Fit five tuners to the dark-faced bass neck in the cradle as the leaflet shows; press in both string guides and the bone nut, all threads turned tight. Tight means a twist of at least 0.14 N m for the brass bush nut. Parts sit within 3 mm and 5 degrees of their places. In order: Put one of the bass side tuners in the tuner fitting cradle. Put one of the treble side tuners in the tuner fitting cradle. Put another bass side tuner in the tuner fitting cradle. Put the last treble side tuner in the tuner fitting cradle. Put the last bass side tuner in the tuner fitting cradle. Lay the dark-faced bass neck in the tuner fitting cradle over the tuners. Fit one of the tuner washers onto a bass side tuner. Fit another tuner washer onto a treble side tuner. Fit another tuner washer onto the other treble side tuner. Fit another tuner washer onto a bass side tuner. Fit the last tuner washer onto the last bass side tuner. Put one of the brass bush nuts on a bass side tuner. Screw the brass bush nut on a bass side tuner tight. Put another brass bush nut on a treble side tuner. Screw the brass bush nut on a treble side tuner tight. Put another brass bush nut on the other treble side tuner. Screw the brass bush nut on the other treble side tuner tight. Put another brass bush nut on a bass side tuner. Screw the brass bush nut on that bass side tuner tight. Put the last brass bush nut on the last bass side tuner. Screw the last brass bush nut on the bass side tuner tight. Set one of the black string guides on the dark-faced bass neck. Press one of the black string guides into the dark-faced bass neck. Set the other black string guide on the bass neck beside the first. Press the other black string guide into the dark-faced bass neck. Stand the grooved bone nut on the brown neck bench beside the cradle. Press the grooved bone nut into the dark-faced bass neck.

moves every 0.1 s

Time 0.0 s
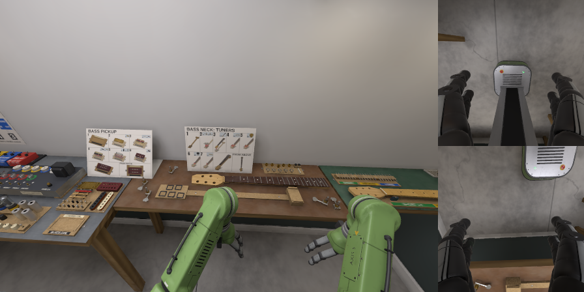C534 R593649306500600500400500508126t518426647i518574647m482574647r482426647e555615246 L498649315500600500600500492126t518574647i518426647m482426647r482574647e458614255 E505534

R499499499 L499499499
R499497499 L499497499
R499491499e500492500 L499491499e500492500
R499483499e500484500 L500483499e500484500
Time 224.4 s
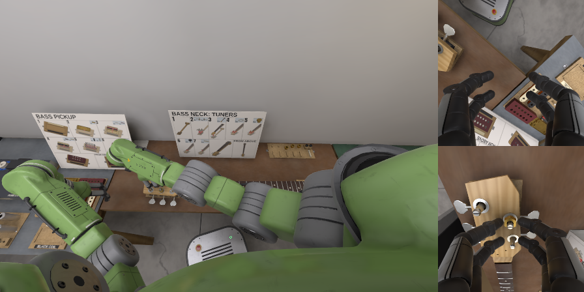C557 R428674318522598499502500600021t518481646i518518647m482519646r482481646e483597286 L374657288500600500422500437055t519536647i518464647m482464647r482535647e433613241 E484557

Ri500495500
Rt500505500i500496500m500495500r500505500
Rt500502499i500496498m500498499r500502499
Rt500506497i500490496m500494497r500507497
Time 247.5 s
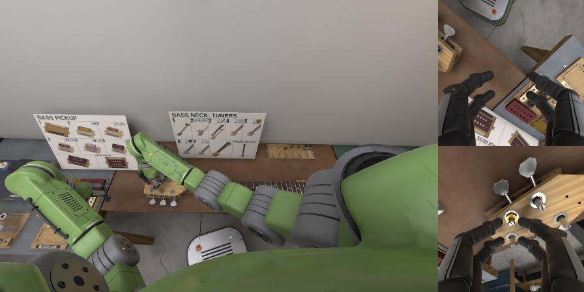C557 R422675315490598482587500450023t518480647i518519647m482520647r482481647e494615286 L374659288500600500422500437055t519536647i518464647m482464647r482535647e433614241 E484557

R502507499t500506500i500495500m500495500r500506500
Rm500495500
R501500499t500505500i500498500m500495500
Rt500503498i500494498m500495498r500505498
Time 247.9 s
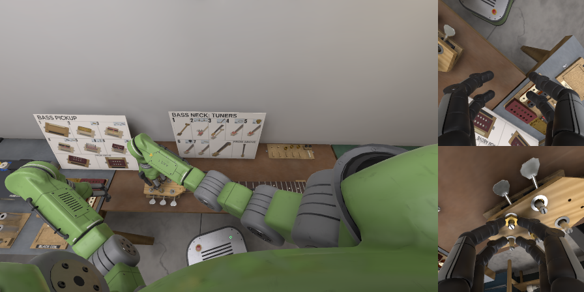C557 R421676315490598482587500451016t518485647i518517647m482514647r482486647e494615286 L374659288500600500422500437055t519536647i518464647m482464647r482535647e433614241 E484557

Rt500507496i500488495m500490495r500510495
Rt500509495i500484493m500488494r500513494
R501499500500502500500t500511495i500483493m500488495r500512494
R499499501500519500500t500516492i500475488m500484492r500516491
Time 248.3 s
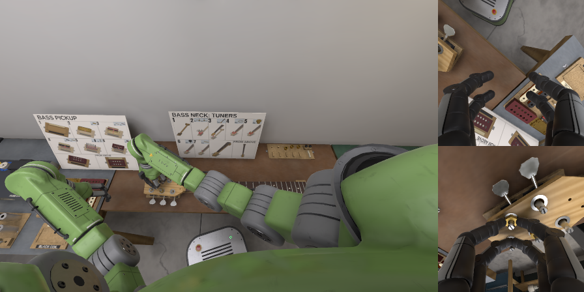C557 R421676315490598482585499448014t518486646i518516646m482506643r482495643e494615286 L374659288500600500422500437055t519536647i518464647m482464647r482535647e433614241 E484557

R498499503500540500500t500519491i500472486m500482490r500518490
R497499504501553500500t500520491i500471486m500481490r500519490
R498499505501557500500i500470485
R499499506500557501500t500519491
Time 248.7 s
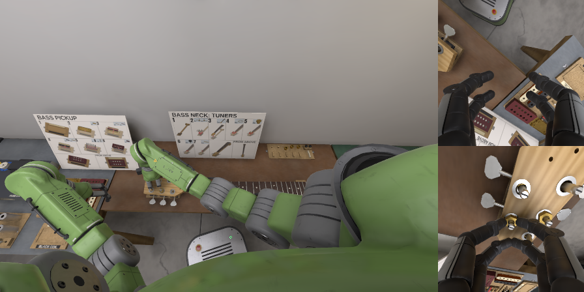C557 R420676317480598495525500403013t518486646i518515646m482505643r482495643e498620282 L374659288500600500422500437055t519536647i518464647m482464647r482535647e433614241 E484557

R500499506500557501500t500518491i500472486m500483490r500517490
R502499506500557500500t500517492i500474487m500484491r500516491
R503499505500556500500i500475488m500485492r500515492
R504499505500557500500
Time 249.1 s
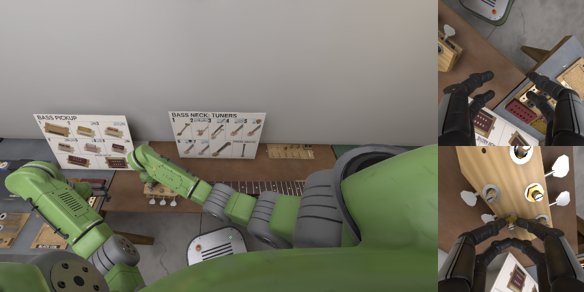C557 R420676320481598509455500411013t518486646i518515646m482506643r482495643e500623279 L374659288500600500422500437055t519536647i518464647m482464647r482535647e432614241 E484557

R505499504500557500500t500516493i500476489m500486493r500514493
R506499503500557500500
R506499502500557500500
R507499501500557500500t500516493i500477490m500487493r500513493
